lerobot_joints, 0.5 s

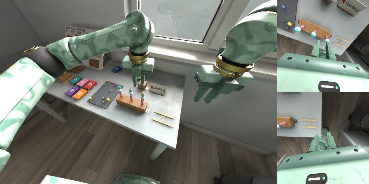R joints 136 47 -108 121 -100 102 -142, 439 -188 212, 0 1 -100, 0 -100 -1, 26. L joints 104 19 -76 96 138 -130 119, 509 53 187, 0 0 -100, -8 -100 0, 21. Torso joints 204. Base. Camera 205 10 475, 66 9 -74, 14 -99 0
{"right_j1.pos": 136.4, "right_j2.pos": 46.6, "right_j3.pos": -107.8, "right_j4.pos": 120.7, "right_j5.pos": -99.8, "right_j6.pos": 101.6, "right_j7.pos": -141.8, "right_grip.pos": 24, "left_j1.pos": 104.2, "left_j2.pos": 19.5, "left_j3.pos": -75.9, "left_j4.pos": 95.8, "left_j5.pos": 138.0, "left_j6.pos": -130.2, "left_j7.pos": 119.2, "left_grip.pos": 19, "t1.pos": 203.9, "forward.pos": 0.0, "left.pos": 0.0, "turn_left.pos": 0.0}

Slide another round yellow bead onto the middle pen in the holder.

{"right_j1.pos": 136.4, "right_j2.pos": 46.6, "right_j3.pos": -107.8, "right_j4.pos": 120.7, "right_j5.pos": -99.8, "right_j6.pos": 101.6, "right_j7.pos": -141.8, "right_grip.pos": 24, "left_j1.pos": 97.9, "left_j2.pos": 28.6, "left_j3.pos": -70.2, "left_j4.pos": 86.5, "left_j5.pos": 132.2, "left_j6.pos": -134.2, "left_j7.pos": 104.7, "left_grip.pos": 19, "t1.pos": 204.4, "forward.pos": 0.1, "left.pos": 0.0, "turn_left.pos": 0.0}
